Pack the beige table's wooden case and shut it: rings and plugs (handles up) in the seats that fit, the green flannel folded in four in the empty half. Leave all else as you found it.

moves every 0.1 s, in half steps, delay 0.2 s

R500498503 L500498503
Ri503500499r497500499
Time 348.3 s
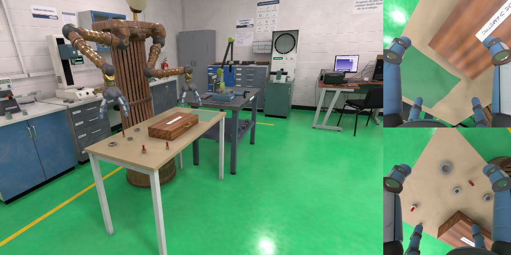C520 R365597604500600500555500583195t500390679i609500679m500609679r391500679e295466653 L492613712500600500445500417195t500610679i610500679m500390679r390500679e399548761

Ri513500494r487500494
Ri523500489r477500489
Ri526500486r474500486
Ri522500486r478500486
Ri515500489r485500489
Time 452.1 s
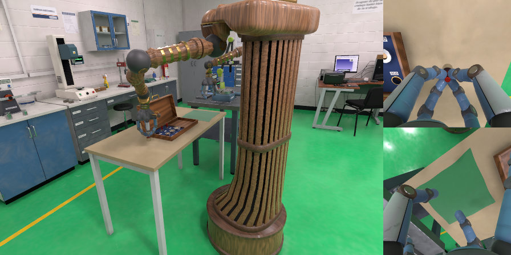C520 R537607747501600500404500528060t500460679i646500657m500540679r354500658e635500750 L421633592500600500528500404009t500516676i514500675m500487675r486500675e439511503

L522488604
L521490603e466518596
L522496602t500493497i489501494r511499494
L520504590
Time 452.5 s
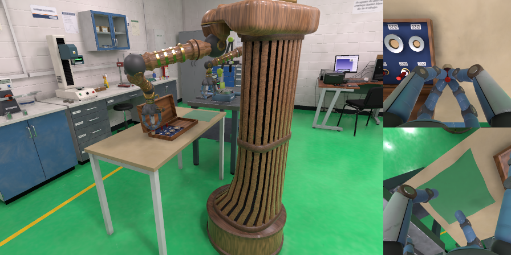C520 R537607747501600500404500528060t500460679i646500657m500540679r354500658e635500750 L425631616500600500528500404009t500516676i514500675m500488675r486500675e430516521

L512522554
L506536519
L503524500
hold
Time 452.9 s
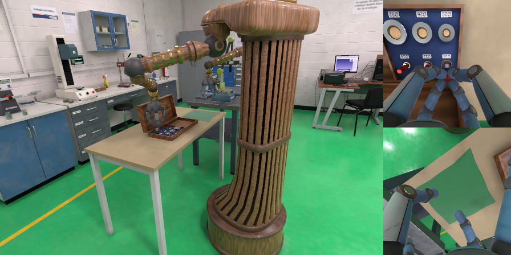C520 R537607748501600500404500528060t500460679i646500657m500540679r354500658e635500749 L429633634501600500528499404008t500516677i514500675m500487675r486500676e426521538

hold
hold
L500500500
L499502499
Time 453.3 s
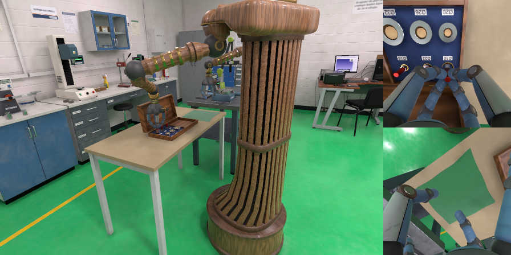C520 R537607747500600501404500528060t500460679i646500657m500540679r354500658e635500749 L429636635500600500528500404008t500516677i514500675m500487675r486500676e426523539

L500502497
L501504499
L501506499
L501506499
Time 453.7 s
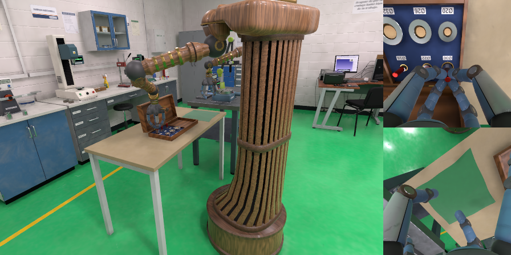C520 R537607747500600500404500528060t500460679i646500657m500540679r354500658e635500749 L428637635500600500528500404008t500516677i514500675m500487675r486500676e427524539

L501508499
L504512499e498502513
L504516499e499506514
L503516500
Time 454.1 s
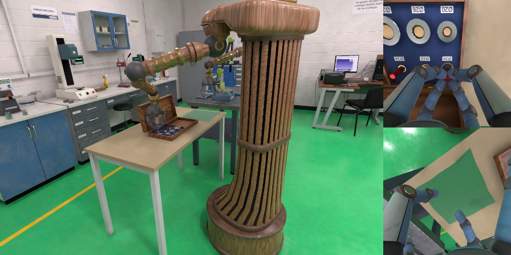C520 R537607747500600500404500528060t500460679i646500657m500540679r354500658e635500749 L428639634500600500528500404008t500516677i514500675m500487675r486500676e427525539

L503510500
L501502499
hold
hold
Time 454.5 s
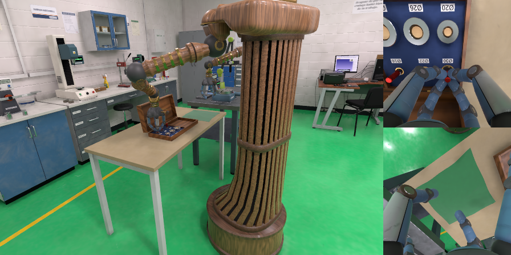C520 R537607747500600500404500528060t500460679i646500657m500540679r354500658e635500749 L428643635500600500528500404008t500515677i514500675m500487675r486500676e427526540

Lt500496498i495501497m500505497r506499497
Lt500501500i499500500m500501500r501500500
Li501500500m500499500r499500500
Lt500502500i502500500m500499500r498500500
Lt500502500i502500500m500498500r498500500
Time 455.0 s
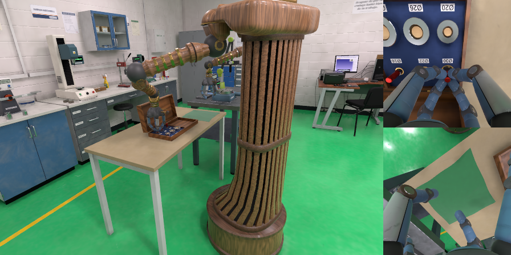C520 R537607747500600500404500528060t500460679i646500657m500540679r354500658e635500749 L428643635500600500528500404010t500516677i514500676m500486676r485500676e427526540

Lt500503500i503500500m500497500r497500500
hold
Lm500497500
L501484499t500503501i503500501m500496501r497500501
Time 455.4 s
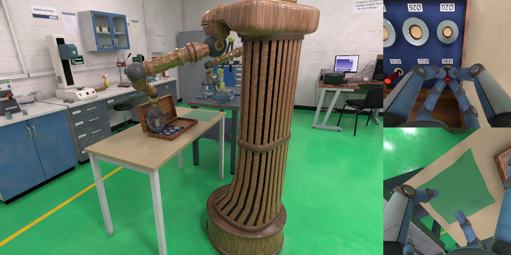C520 R537607747500600500404500528060t500460679i646500657m500540679r354500658e635500749 L428643635500600500528500404015t500519677i517500676m500484676r483500676e427527540

L501462499i505500502m500495502r496500502
L518442502t500503501i505500502m500495502r496500502
L546432506t500502501i504500502m500496502r496500502
L572436510t500502501e491474514
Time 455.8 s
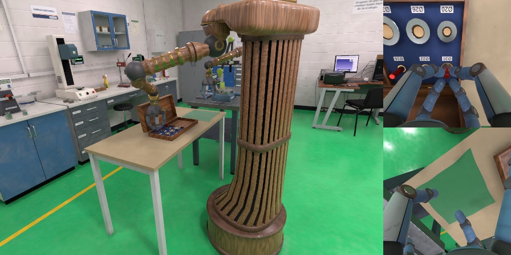C520 R537607747500600500404500528060t500460679i646500657m500540679r354500658e635500749 L429638634500600500528500404023t500522678i521500677m500479677r479500677e427525539

L591454514e492486527
L601464516e494502532
L601468516e494506538
L586472514m500499500e495508539
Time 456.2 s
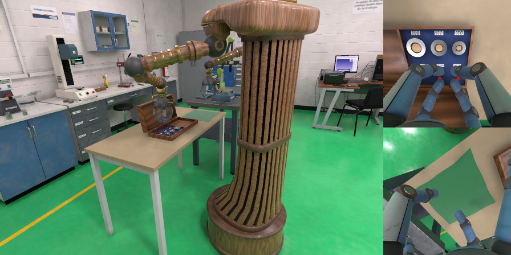C520 R537607747500600500404500528060t500460679i646500657m500540679r354500658e635500749 L445625637500600501528501404028t500524679i523500678m500477678r476500679e425519540

L566478510e496504534
L542486505e497504524
hold
hold
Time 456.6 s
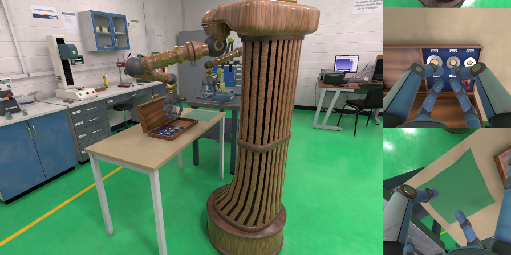C520 R537607747500600500404500528060t500460679i646500657m500540679r354500658e635500750 L462620640500600500528500404029t500524679i524500678m500476678r476500679e424520547

hold
hold
hold
Li502500501m500499501r499500501
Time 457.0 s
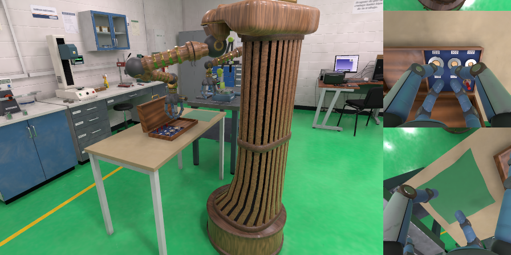C520 R537607747500600500404500528060t500460679i646500657m500540679r354500658e635500749 L463620640500600500528500404029t500524679i524500678m500476679r476500679e424520548

Lt500512504i517500506m500488504r483500506
Lt500540509i554500509m500460509r440500508
Lt500564505i595500494m500436505r413500498
Lt500567496i593500481m500434498r403500477
Lt500543493i564500477m500450491r431500471
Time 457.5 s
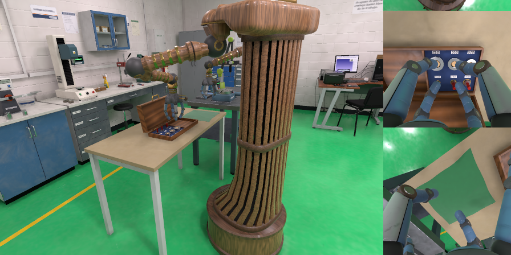C520 R537607747500600500404500528060t500460679i646500657m500540679r354500658e635500749 L463620640500600500528500404078t500550686i556500688m500452686r441500688e424520548

Lt500524493i530500483
Lt500511497i515500489
Li510500492r495500496
Li508500493m500498500r496500496
